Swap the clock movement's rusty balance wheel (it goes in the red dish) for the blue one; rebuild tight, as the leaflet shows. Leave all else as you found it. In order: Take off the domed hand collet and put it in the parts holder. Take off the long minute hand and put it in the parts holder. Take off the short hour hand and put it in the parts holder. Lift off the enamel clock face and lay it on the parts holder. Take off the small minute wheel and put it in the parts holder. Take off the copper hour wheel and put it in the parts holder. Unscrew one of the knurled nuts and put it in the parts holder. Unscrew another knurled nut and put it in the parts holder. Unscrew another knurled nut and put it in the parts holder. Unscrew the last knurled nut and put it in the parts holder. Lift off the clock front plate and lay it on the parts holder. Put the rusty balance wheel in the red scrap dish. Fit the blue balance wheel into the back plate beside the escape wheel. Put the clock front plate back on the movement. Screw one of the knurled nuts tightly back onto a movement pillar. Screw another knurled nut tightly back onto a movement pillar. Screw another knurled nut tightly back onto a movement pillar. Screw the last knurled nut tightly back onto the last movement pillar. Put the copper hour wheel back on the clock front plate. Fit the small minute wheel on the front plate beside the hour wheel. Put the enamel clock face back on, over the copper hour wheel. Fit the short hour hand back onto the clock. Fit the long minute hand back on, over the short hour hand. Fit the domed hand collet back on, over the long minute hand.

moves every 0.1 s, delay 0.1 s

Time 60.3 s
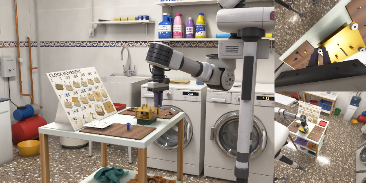C509 R529585648500600501440501420015e524513558

R501499499500440500500e498506500
R501499499500440500500e499502501
R501499500500439499500e501497501
R501499500500439499500e499502501
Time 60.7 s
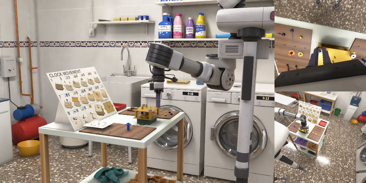C509 R529585647500600501521501402015e524513558

R501499500500440500500
R501499500500444500510e503490502
R500499500500463500507
R500499500500488499500
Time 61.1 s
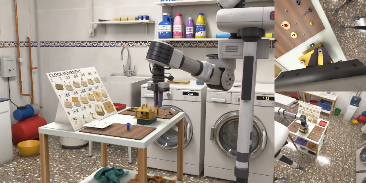C509 R529585647500600501587500450023e525511558

R500500500500521500500
R500500500500547500500
R501500500500560500500
R500500500500562500500e493523499
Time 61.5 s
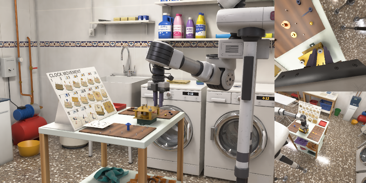C509 R529584647500600501560500420022e523516558

R500501500500562500500
R500501500500562500500
R500500500500562500500
R500500500500563500500e495520501
